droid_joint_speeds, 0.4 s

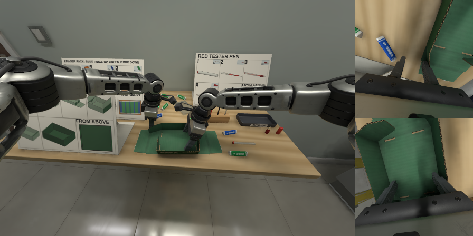R joints 93 28 -107 92 101 -58 -30, 460 -40 16, 0 31 -95, 100 0 0, 91. L joints 98 17 -113 71 94 -77 -37, 545 119 31, 9 15 -98, -100 2 -9, 44. Torso joints 381. Base. Head 0 40. Camera 123 0 414, 77 0 -64, 0 -100 0

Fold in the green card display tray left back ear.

[0.00, 0.00, 0.00, 0.00, 0.00, 0.00, 0.00, 0.16, -0.07, -0.02, 0.13, -0.04, 0.17, -0.07, -0.04, 0.60, 0.000, 0.000, 0.000, 0.000, 0.00, 0.00]
